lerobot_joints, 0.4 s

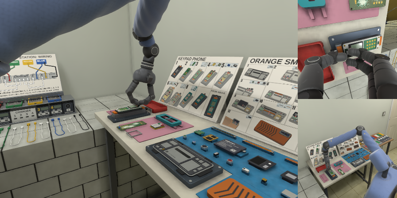R joints 119 15 -119 93 -62 42 12, 745 38 51, -24 14 -96, -89 38 27, 0, tips 0 -12 159, 15 11 161, -15 7 159. Torso joints 459. Base. Camera 209 -686 303, 62 74 -25, 76 -65 -3
{"j1.pos": 119.2, "j2.pos": 15.3, "j3.pos": -118.9, "j4.pos": 93.1, "j5.pos": -62.3, "j6.pos": 41.7, "j7.pos": 12.4, "grip.pos": 0, "thumb_x.pos": 0.0, "thumb_y.pos": -12.1, "thumb_z.pos": 159.2, "index_x.pos": 15.2, "index_y.pos": 10.8, "index_z.pos": 160.9, "middle_x.pos": -15.2, "middle_y.pos": 6.8, "middle_z.pos": 159.3, "t1.pos": 459.4, "forward.pos": 0.0, "left.pos": 0.0, "turn_left.pos": 0.0}

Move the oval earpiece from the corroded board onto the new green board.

{"j1.pos": 118.9, "j2.pos": 15.3, "j3.pos": -119.2, "j4.pos": 92.9, "j5.pos": -62.4, "j6.pos": 41.7, "j7.pos": 12.0, "grip.pos": 0, "thumb_x.pos": 0.0, "thumb_y.pos": -9.9, "thumb_z.pos": 158.0, "index_x.pos": 15.2, "index_y.pos": 7.3, "index_z.pos": 159.7, "middle_x.pos": -15.2, "middle_y.pos": 6.7, "middle_z.pos": 159.3, "t1.pos": 459.4, "forward.pos": 0.0, "left.pos": -0.1, "turn_left.pos": 0.0}
